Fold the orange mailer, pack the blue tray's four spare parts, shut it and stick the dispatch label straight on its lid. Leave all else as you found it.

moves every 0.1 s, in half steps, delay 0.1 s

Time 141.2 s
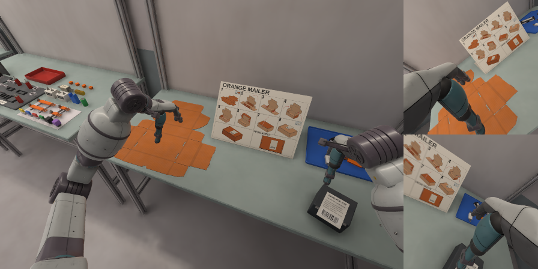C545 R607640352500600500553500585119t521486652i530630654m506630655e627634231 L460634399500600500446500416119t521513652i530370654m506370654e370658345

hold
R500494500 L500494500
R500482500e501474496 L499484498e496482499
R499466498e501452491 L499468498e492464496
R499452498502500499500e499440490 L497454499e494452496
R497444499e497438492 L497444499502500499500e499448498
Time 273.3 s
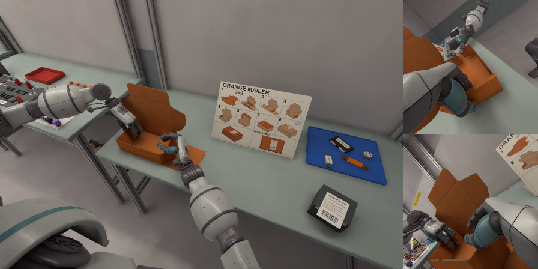C545 R445667413413520545541479589016t524540653i529577655m507577654e526660261 L399677439500600500409500542024t521465653i530420655m506420654e277622403

L493510505t501486496i500509497m500504498
L493510507t501489497m500503499
L495508505500498500500i499506498
L497510505m500501500
L499508504i500504499m500501500
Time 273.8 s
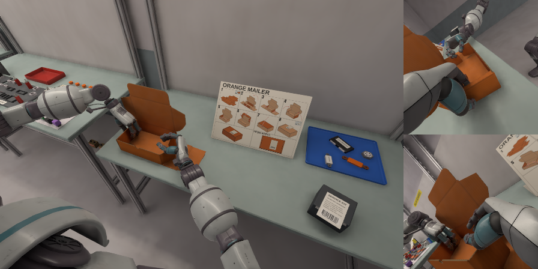C545 R445667413413520545541479589016t524540653i529577655m507577654e526660262 L397679440500600500409500542009t522455651i530427652m506424653e276622402

Li500504500m500502500
R500506502
R498498502 Lt500496500i500505499
R492480501501494496500 Lt500495499i500506498m500502499
R485460496507488483500 Lm500502500
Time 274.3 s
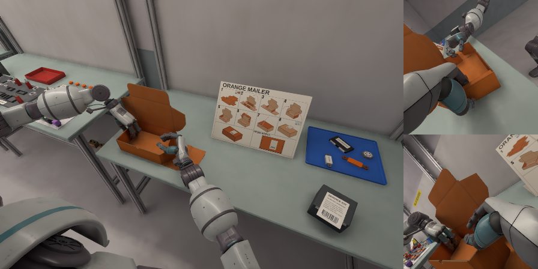C545 R445667413413520545541479589017t523540653i529577655m506577654e526660261 L397679440500600500409500541006t522454651i530428653m506426653e276623402

R482446491510482474500 Lt500494499i500506498m500502500
R480448487509482472500t499499500i500501500
R483462493508484476500 Li499507498
R489484498504490487500 Lt500493498m500503499
Li500508498
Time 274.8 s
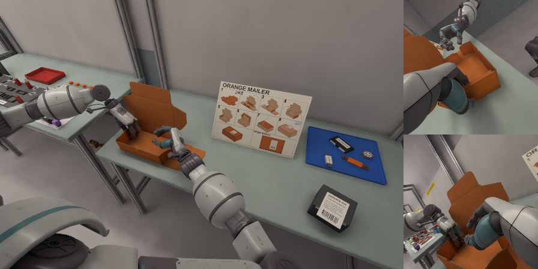C545 R440657410413534536524466591018t522539653i530578655m506577654e538642270 L397679440500600500409500541005t522453652i530428653m506427653e276623402

hold
R500500500500500500500 L500500500
hold
hold
hold
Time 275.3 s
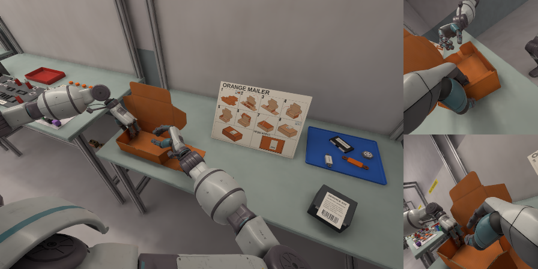C545 R440656410413535535522465591019t521539653i530578655m506577654e539639271 L397679440500600500409500541005t522454652i530429654m506428653e276622402

hold
R492496501501494492500 L500502500
R486492502504488485500 L500504500
R484488503505486481500 L498504502
R486492500503484481500
R486490500503484479500 L498506502
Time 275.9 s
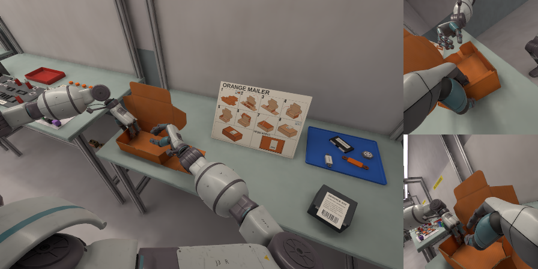C545 R438655410414542530514462591019t521539653i530578655m506577654e543630277 L397679440500600500409500541005t522454652i530429654m506428653e276623402

R484490503503484479500
R480492501502484477500
R480490503502484477500
R480490503504482477500
R480490503504482477500
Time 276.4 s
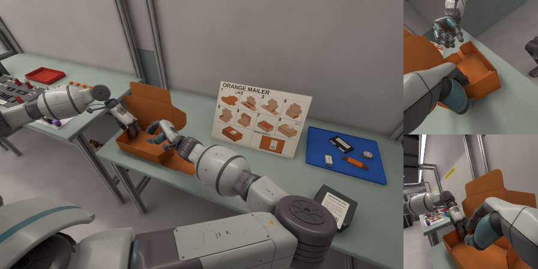C545 R434653410420556520494458591019t521539653i530578655m506577654e547607290 L397679440500600500409500541005t522454652i530429653m506428653e276623402

R474492504505480473500
R461492507508476466500
R449492511514472461500
R432500516521470456500
R410512521532470452500
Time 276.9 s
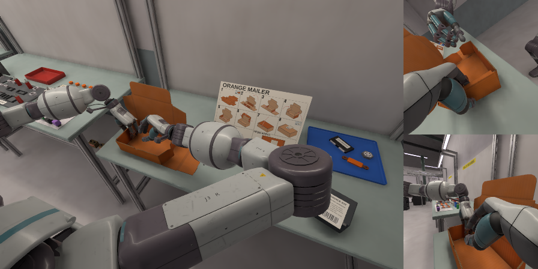C545 R426652411434574511466456583019t521539653i530578655m506577654e543582308 L397679440500600500409500541005t522454652i530429653m506428653e276623402

R391524529541470454500
R386534534546472458500
R400538531535478470500
R424536527520488484500
R454526518
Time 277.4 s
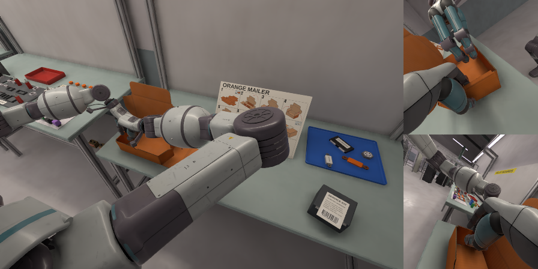C545 R401659419461589526430454555019t521539653i530578655m506577654e529580334 L397679440500600500409500541005t522454652i530429653m506428653e276623402

R481514509
hold
hold
hold
hold
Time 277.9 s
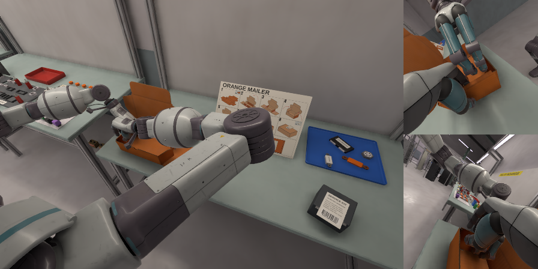C545 R395662421462588528429453552019t521539653i530578655m506577654e525585339 L397679440500600500409500541005t522454652i530429653m506428653e276623402

R500500500
R502498498
R501498496
Lt499493498i499508497m500503499
hold
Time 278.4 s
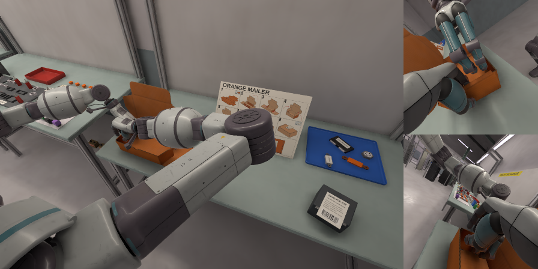C545 R395662420462588528429453552019t521539653i530578655m506577654e525585338 L397679440500600500409500541005t522454652i530429653m506428653e276623402

hold
R497512507500496500500
R494522511500492500500
R496528511
R499528506
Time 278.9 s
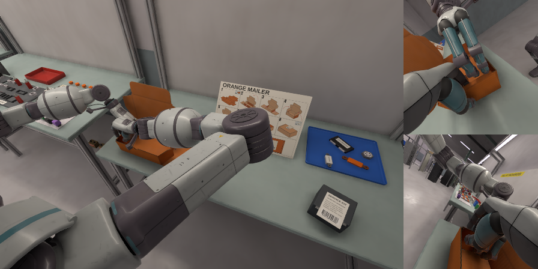C545 R395665422461588526427453550019t521539653i530578655m506577654e524586340 L397679440500600500409500541005t521454652i530429653m506428653e276623402

R500530500
R500534500i500498500m500502501
R500532502
Ri501493499
Ri501491498
